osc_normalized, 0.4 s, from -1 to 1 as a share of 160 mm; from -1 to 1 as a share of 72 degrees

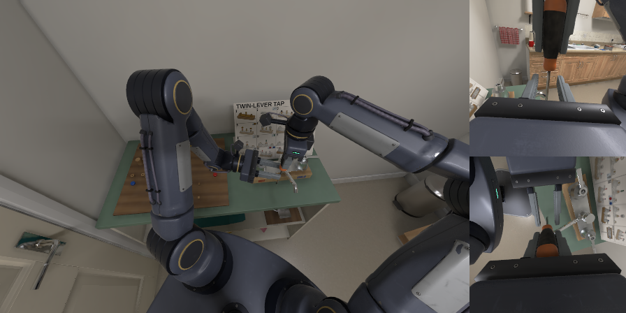R 395 22 1163, 0 0 -100, 97 23 0, 29. L 391 37 1099, 23 -97 -5, -97 -23 0, 36. Base. Head 25 52. Camera 41 33 1583, 56 27 -79, 43 -90 0

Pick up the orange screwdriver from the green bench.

[0.012, -0.034, -0.001, -0.001, 0.000, 0.616, 0.99, 0.000, 0.000, 0.000, 0.000, 0.000, 0.000, 0.35, 0.000, 0.000, 0.000, 0.000, 0.000]
